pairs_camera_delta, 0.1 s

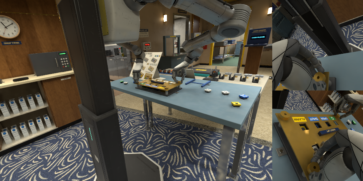R 324 -72 978, 11 94 31, -96 2 28, 15, tips 16 34 134, 26 67 135, 6 63 134, -11 44 66. L 9 -80 1090, 11 94 33, 30 -35 89, 16, tips 16 -35 133, 26 -66 134, 7 -68 135, -12 -47 60. Base. Camera 1196, -9 -94 -33

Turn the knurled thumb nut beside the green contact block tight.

R: position x=-1 y=+1 z=-2 rotation rx=+3.4 ry=+28.2 rz=+9.7 grip=-14 thumb thumb_x=+3 thumb_y=+32 thumb_z=-13 index index_x=-3 index_y=-17 index_z=-6 middle middle_x=+0 middle_y=-11 middle_z=-5 ring ring_x=+0 ring_y=+1 ring_z=-3 | L: position x=+1 y=-1 z=-2 rotation rx=+2.6 ry=+25.6 rz=+9.7 grip=-1 thumb thumb_x=+0 thumb_y=+1 thumb_z=+0 index index_x=+0 index_y=-1 index_z=+0 middle middle_x=-1 middle_y=+0 middle_z=+0 ring ring_x=+0 ring_y=+0 ring_z=+0 | base forward=+0 left=+0 turn_left=+0.0
